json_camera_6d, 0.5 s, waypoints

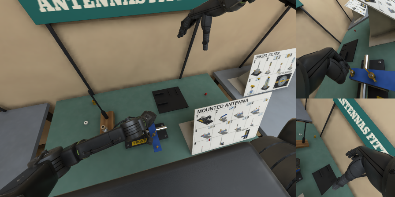R 141 -186 364, -1 58 82, -63 -64 45, 81, tips 13 -10 103, 18 89 104, 3 90 105, -11 90 102, -24 88 86. L 19 128 607, 9 46 88, -57 75 -33, 0, tips 18 -37 69, 15 -42 105, 5 -37 63, -8 -34 55, -19 -33 50. Base. Head -14 55. Camera 710, 0 -57 -82
{"right": {"position": [0.141, -0.186, 0.364], "rotation": [-0.777, 0.512, -0.366, -0.629, -0.637, 0.445], "gripper": 0.081, "thumb": [0.013, -0.010, 0.103], "index": [0.018, 0.089, 0.104], "middle": [0.003, 0.090, 0.105], "ring": [-0.011, 0.090, 0.102], "little": [-0.024, 0.088, 0.086]}, "left": {"position": [0.019, 0.128, 0.607], "rotation": [0.817, 0.474, -0.328, -0.570, 0.751, -0.333], "gripper": 0.000, "thumb": [0.018, -0.037, 0.069], "index": [0.015, -0.042, 0.105], "middle": [0.005, -0.037, 0.063], "ring": [-0.008, -0.034, 0.055], "little": [-0.019, -0.033, 0.050]}, "base": [0.000, 0.000, 0.000], "head": [-0.243, 0.958]}

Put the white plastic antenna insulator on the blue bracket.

{"right": {"position": [0.141, -0.186, 0.364], "rotation": [-0.777, 0.512, -0.366, -0.629, -0.637, 0.445], "gripper": 0.081, "thumb": [0.013, -0.010, 0.103], "index": [0.018, 0.089, 0.104], "middle": [0.003, 0.090, 0.105], "ring": [-0.011, 0.090, 0.102], "little": [-0.024, 0.088, 0.086]}, "left": {"position": [0.019, 0.128, 0.607], "rotation": [0.817, 0.474, -0.329, -0.570, 0.751, -0.333], "gripper": 0.081, "thumb": [0.013, 0.008, 0.104], "index": [0.019, -0.090, 0.104], "middle": [0.005, -0.084, 0.105], "ring": [-0.008, -0.034, 0.055], "little": [-0.018, -0.032, 0.050]}, "base": [0.000, 0.000, 0.000], "head": [-0.242, 0.958]}
